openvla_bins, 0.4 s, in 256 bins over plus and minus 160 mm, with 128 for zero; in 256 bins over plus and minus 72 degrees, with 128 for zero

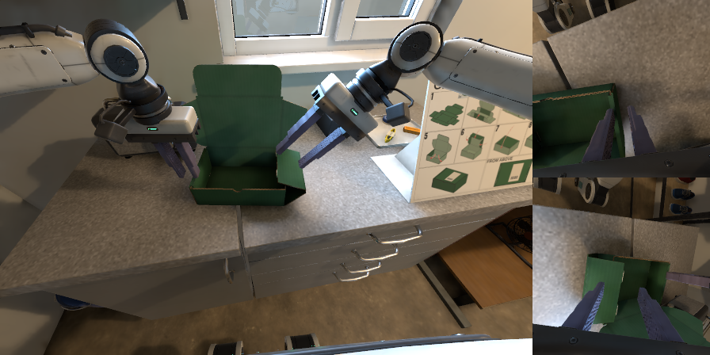R 62 -52 430, -62 54 57, -79 -41 -46, 60. L -192 -15 456, 2 59 81, -100 0 3, 24. Base. Head -5 47. Camera 410, 0 -68 -73

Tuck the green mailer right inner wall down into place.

151 159 149 128 118 138 120 128 128 128 128 128 128 49 128 128 128 128 128
